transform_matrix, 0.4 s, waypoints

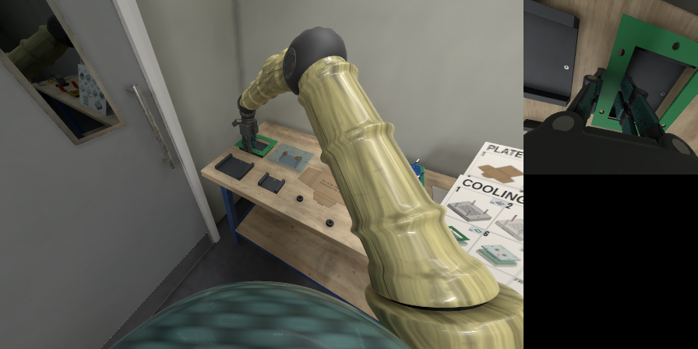R 906 96 51, 1 0 -100, 86 -50 0, 28. Base. Camera 133 3 597, 72 3 -70, 4 -100 0
matrix: 0.502 0.865 0.006 0.906 0.865 -0.502 0.001 0.096 0.003 0.005 -1.000 0.051; gripper: 0.028
base: 0.000 0.000 0.000

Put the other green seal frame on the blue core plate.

matrix: 0.509 0.861 0.004 0.898 0.861 -0.509 -0.002 0.056 0.001 0.005 -1.000 0.121; gripper: 0.000
